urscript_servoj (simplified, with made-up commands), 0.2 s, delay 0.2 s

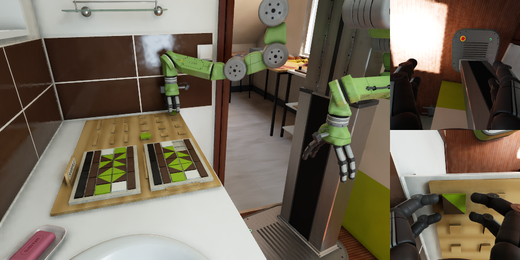R joints 38 -9 66 45 135 127 17, 428 -469 28, 0 0 -100, 17 99 0, 48, tips 18 -32 130, 18 32 130, -18 32 130, -18 -32 131. L joints 2 -62 8 148 142 115 -131, 125 199 6, 0 0 -100, 0 -100 0, 126, tips 18 74 147, 18 -74 147, -18 -74 147, -18 74 147. Torso joints 730. Base. Camera 804 660 456, -37 -83 -41, -91 41 -2
right: servoj([0.6631, -0.1566, 1.1497, 0.7850, 2.3525, 2.2227, 0.2894])
right: rq_move(157)
right: set_thumb([0.018, -0.032, 0.130])
right: set_index([0.018, 0.032, 0.130])
right: set_middle([-0.018, 0.032, 0.130])
right: set_ring([-0.018, -0.032, 0.131])
left: servoj([0.0407, -1.0800, 0.1443, 2.5777, 2.4729, 2.0133, -2.2802])
left: rq_move(0)
left: set_thumb([0.018, 0.074, 0.147])
left: set_index([0.018, -0.074, 0.147])
left: set_middle([-0.018, -0.074, 0.147])
left: set_ring([-0.018, 0.074, 0.147])
set_torso([0.730])
set_base([0.000, 0.000, 0.0000])

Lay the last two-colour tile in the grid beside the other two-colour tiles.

right: servoj([0.6635, -0.1474, 1.1269, 0.7857, 2.3656, 2.2019, 0.3019])
right: rq_move(182)
right: set_thumb([0.018, -0.030, 0.130])
right: set_index([0.018, 0.028, 0.129])
right: set_middle([-0.018, 0.029, 0.129])
right: set_ring([-0.018, -0.029, 0.130])
set_base([0.000, 0.000, 0.0001])
